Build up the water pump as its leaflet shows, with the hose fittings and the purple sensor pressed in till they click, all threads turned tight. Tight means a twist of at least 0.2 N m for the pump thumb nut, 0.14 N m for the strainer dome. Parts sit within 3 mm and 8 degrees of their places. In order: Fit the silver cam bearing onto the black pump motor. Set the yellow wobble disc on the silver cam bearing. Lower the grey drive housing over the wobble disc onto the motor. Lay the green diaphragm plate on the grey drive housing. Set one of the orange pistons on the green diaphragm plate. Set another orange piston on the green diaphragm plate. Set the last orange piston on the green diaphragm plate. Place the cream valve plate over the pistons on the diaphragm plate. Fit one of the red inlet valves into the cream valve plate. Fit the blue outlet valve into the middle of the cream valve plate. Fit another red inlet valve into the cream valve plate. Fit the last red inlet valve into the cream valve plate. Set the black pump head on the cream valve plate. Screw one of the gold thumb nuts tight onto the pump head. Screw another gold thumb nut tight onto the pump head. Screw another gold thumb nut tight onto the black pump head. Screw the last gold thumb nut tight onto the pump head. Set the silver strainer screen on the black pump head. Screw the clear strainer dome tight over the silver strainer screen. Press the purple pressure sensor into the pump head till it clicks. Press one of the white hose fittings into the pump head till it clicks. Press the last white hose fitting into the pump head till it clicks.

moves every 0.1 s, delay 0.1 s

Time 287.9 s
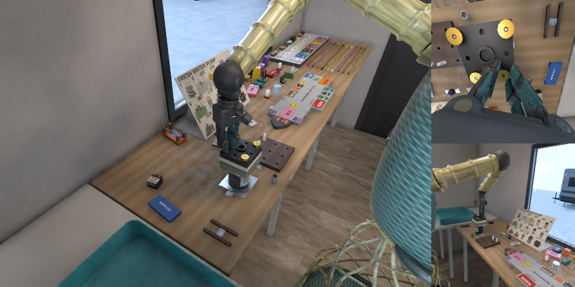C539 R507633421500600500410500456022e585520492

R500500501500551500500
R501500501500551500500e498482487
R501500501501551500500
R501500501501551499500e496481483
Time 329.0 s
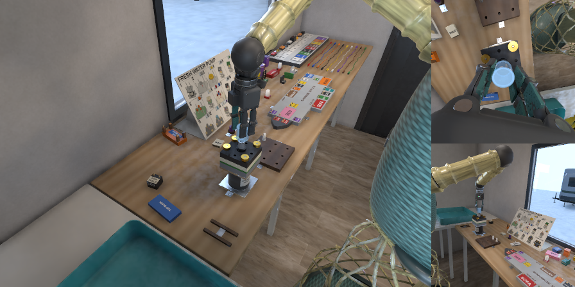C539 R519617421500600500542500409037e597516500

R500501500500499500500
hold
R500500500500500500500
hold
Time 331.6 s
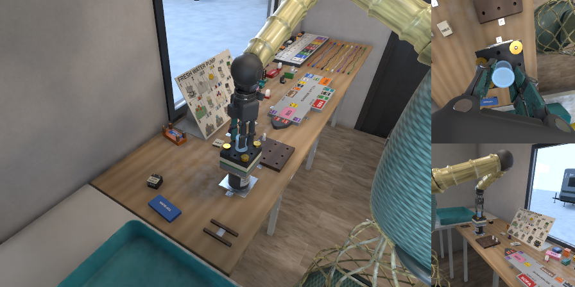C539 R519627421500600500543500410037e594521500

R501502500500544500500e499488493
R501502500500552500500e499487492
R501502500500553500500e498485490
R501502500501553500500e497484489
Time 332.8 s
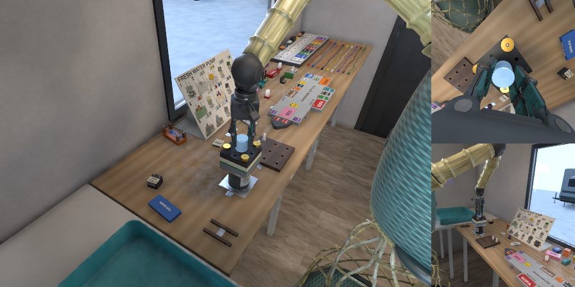C539 R519628421499600500402499521037e592497482

R501502500500553499500e494477474
R501502500501553499500
R501502501500553499500e494478469
R501502501500553499500
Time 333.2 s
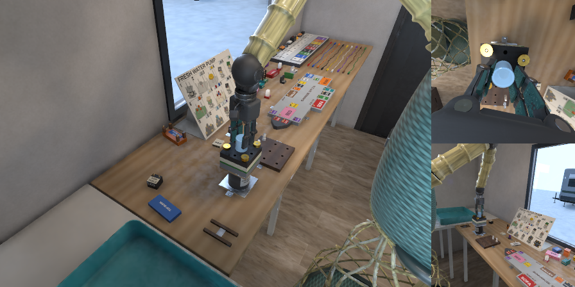C539 R519628421499600500447500585037e590486470

R501502501500552499500e493480465
R501502501500552499500
R501502501500553499500e492482461
R501502501500553499500
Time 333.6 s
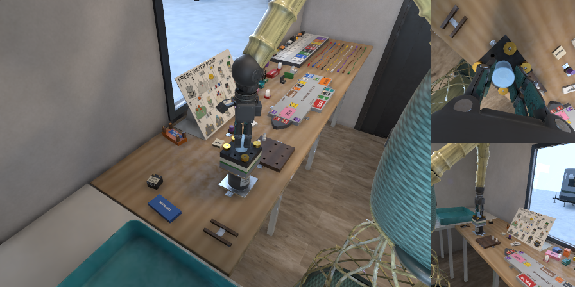C539 R519628421499600500524500597037e587477453

R501502502500552499500e492487460
R501502502500553499500
R501502502500553499500e493491460
R501502502501553499500
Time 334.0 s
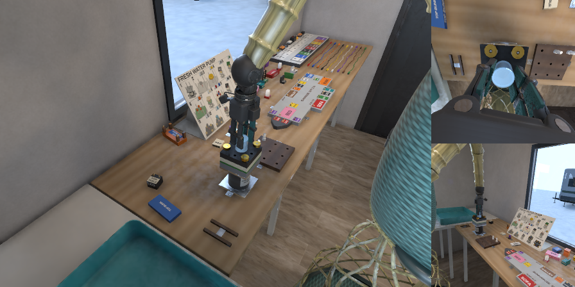C539 R519628420499600500581501559037e585472439

R501502502501552499500e493494462
R501502502501550499500e494498476
R501502502501547499500e496500488
R501502503501532499500
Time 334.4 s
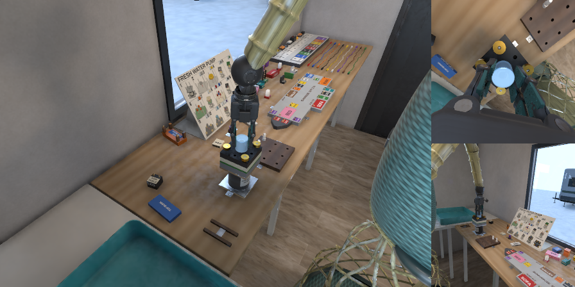C539 R519628420499600500597501476037e583469425

R501502503501513499500
hold
hold
R500500501500500500500
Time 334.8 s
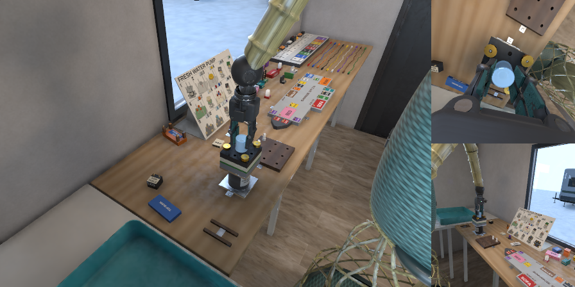C539 R519628420499600500591501458037e583469423

hold
hold
hold
R500500500
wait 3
R500500500500500500512
R501501501
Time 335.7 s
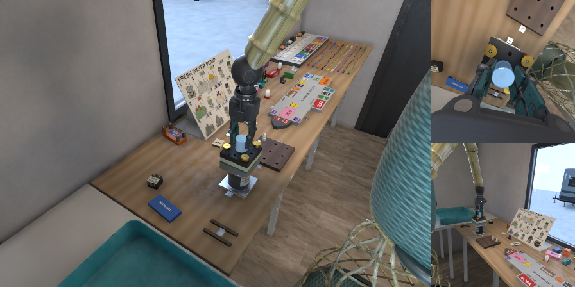C539 R519628420499600500590501457037e583469423

R501502502500500499500e499502506
Re499502506
R500500501500498500500
R500500500500482500500
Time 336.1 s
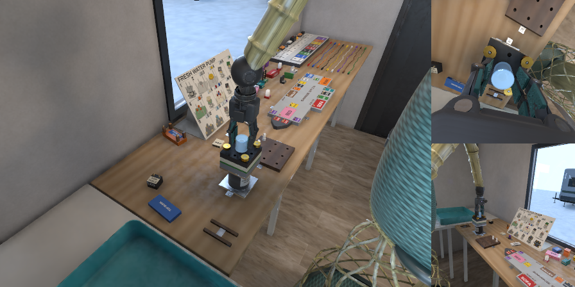C539 R519628421500600500590500457049e583470424

R500500499500462500500e504505529
R500500500500452500500
R500500501500449500500e506510540
R500500500500449500500
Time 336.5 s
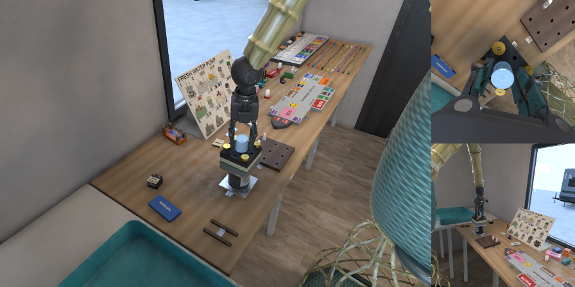C539 R519628421500600500599500514049e585473439

R500500499499449500500
R500500499499449500500e506517542
R500500500500450500500e506519541
R500500500500450500500
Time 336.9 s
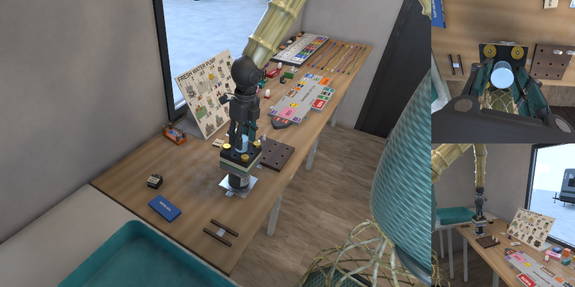C539 R519628421500600500559500580049e588480457

R500500499500449500500e506522538
R500500499500449500500
R500501500500449500500e505524533
R500500500500450500500
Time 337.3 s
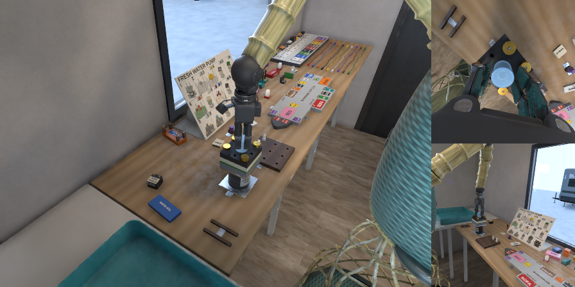C539 R519628421500600500495500600049e589487469

R500500499499450500500e504524528
R500500499499449500500e504525527
R500500500500449500500e504524524
R500500500500449500500
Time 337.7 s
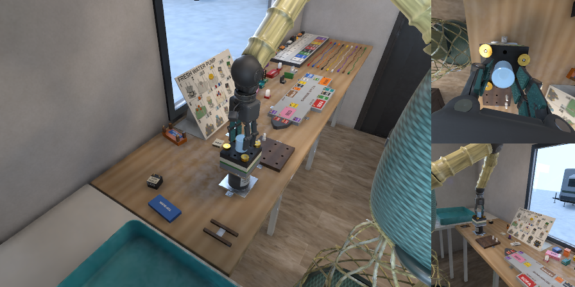C539 R519628421500600500420500560049e592500485

R501500499500449500500e502521517
R500500499500449500500
R500500499500449500500e502521516
R500500499500449500500
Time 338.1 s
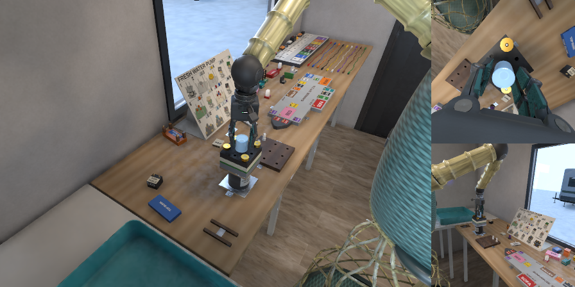C539 R519628421500600500401500485049e593509492

R500501500500449500500e502519513
R500500499500449500500
R500500500499451500500e503517511
R500500500500467500500
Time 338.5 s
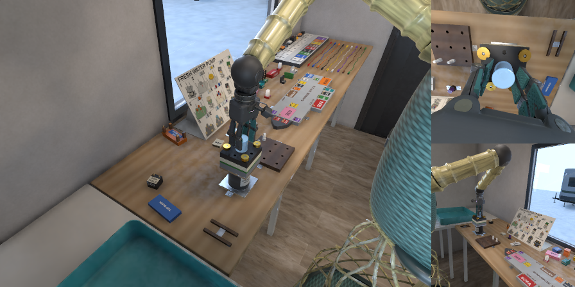C539 R519628421500600500433500426049e593515496

R500500500500487500500
hold
hold
R500500500500501500481
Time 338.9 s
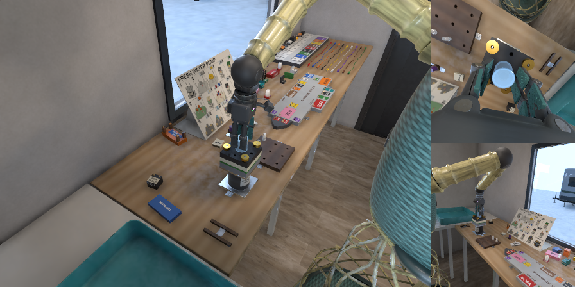C539 R519628421500600500458500409049e594517498

hold
R500500499500500500500
hold
R500500500500501500500
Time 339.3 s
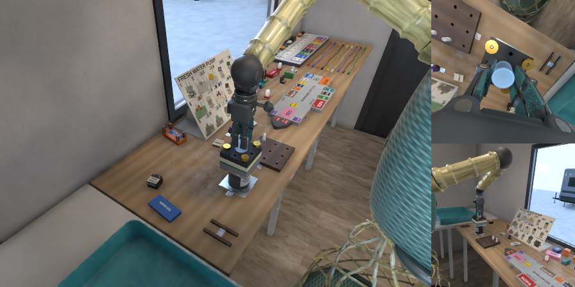C539 R519628421500600500457500410037e594517498

R500500500500518500500e499497498
R500500500500538500490
R500500500500548500500e498485490
R500501500501551500500e498484489
